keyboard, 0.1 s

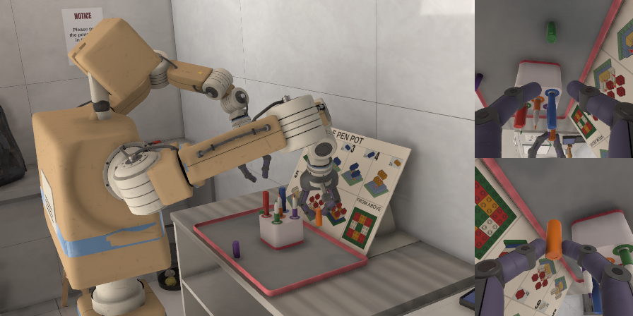R 171 517 1259, 2 91 42, -100 3 -2, 11, tips 0 -14 146, 0 14 146. L 29 481 1480, 24 91 -33, 80 0 59, 25, tips 0 21 146, 0 -20 147. Base. Camera 1439, -2 27 96, 100 7 0

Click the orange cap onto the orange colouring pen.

R> a11 r19 w9 q3 l1 x11
